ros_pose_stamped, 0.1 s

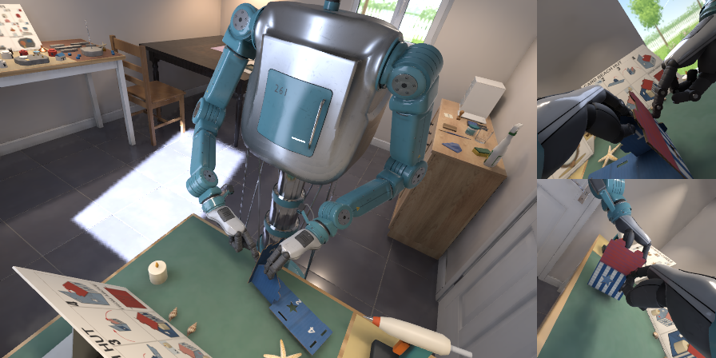R 357 61 66, 9 39 -92, 20 89 40, 0, tips 33 78 94, 29 113 121, 5 40 64. L 365 172 101, 49 -20 -85, -87 3 -50, 0, tips 13 -41 123, 24 -51 124, 7 -52 126. Base. Camera 749 344 687, -69 -41 -59, -59 79 14
right_pose: {position: {x: 0.3569, y: 0.0606, z: 0.0663}, orientation: {x: 0.110, y: 0.972, z: 0.205, w: 0.022}}
right_gripper: {position: 0.0000}
right_thumb: {thumb_x: 0.0327, thumb_y: 0.0779, thumb_z: 0.0943}
right_index: {index_x: 0.0289, index_y: 0.1125, index_z: 0.1205}
right_middle: {middle_x: 0.0054, middle_y: 0.0401, middle_z: 0.0636}
left_pose: {position: {x: 0.3654, y: 0.1725, z: 0.1007}, orientation: {x: -0.650, y: 0.709, z: -0.246, w: 0.117}}
left_gripper: {position: 0.0000}
left_thumb: {thumb_x: 0.0130, thumb_y: -0.0406, thumb_z: 0.1229}
left_index: {index_x: 0.0236, index_y: -0.0514, index_z: 0.1244}
left_middle: {middle_x: 0.0067, middle_y: -0.0517, middle_z: 0.1258}
base: {forward: 0.0000, left: 0.0000, turn_left: 0.000}

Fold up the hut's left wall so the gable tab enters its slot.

right_pose: {position: {x: 0.3564, y: 0.0612, z: 0.0657}, orientation: {x: 0.109, y: 0.973, z: 0.203, w: 0.022}}
right_thumb: {thumb_x: 0.0327, thumb_y: 0.0778, thumb_z: 0.0946}
right_index: {index_x: 0.0291, index_y: 0.1116, index_z: 0.1209}
right_middle: {middle_x: 0.0053, middle_y: 0.0401, middle_z: 0.0635}
left_pose: {position: {x: 0.3654, y: 0.1721, z: 0.1014}, orientation: {x: -0.650, y: 0.709, z: -0.248, w: 0.116}}
left_thumb: {thumb_x: 0.0142, thumb_y: -0.0627, thumb_z: 0.1129}
left_index: {index_x: 0.0213, index_y: -0.0426, index_z: 0.1204}
left_middle: {middle_x: 0.0048, middle_y: -0.0372, middle_z: 0.1174}
